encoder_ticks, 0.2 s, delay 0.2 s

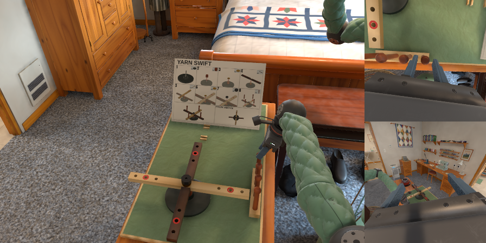R joints 55 35 -21 135 -102 58 -3, 595 -43 668, 37 93 -7, 90 -33 28, 110. L joints 49 70 -70 137 -134 81 75, 567 312 150, 37 5 -93, 14 -99 0, 37. Torso joints 814. Camera 365 1142 964, 42 -66 -62, -86 -50 -6
2669,2441,1804,3585,888,2711,2017,110,2602,2841,1255,3607,519,2971,2906,37,814

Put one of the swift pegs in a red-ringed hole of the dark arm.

2669,2442,1804,3586,888,2711,2017,110,2582,2833,1248,3589,496,2953,2910,37,814
